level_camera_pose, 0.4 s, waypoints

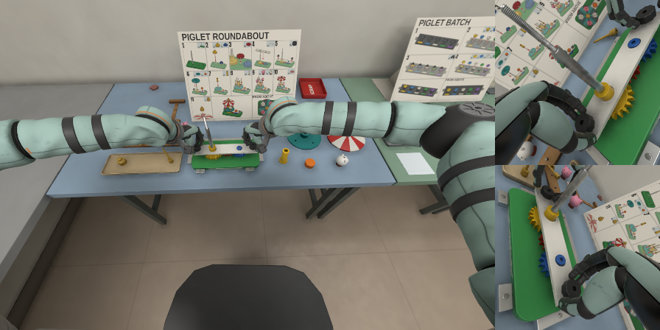R 17 461 377, 2 100 -1, -67 2 74, 27, tips 13 20 104, 20 59 105, 5 60 106. L -173 461 370, 0 100 -1, -30 -1 -95, 28, tips 12 -20 104, 20 -60 106, 5 -60 105. Base. Head 1 46. Camera 518, 0 84 54, 100 0 0
R504615344502600499433502574027t500500500i500500500m500500500 L457615343500600499470499405028t500500500i500500500m500500500 B500500500 E500500

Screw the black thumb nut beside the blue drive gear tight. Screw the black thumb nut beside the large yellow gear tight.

R504615345501600500400501506030t500499500i500501500m500501499 L457615343500600500546500411030t500501500
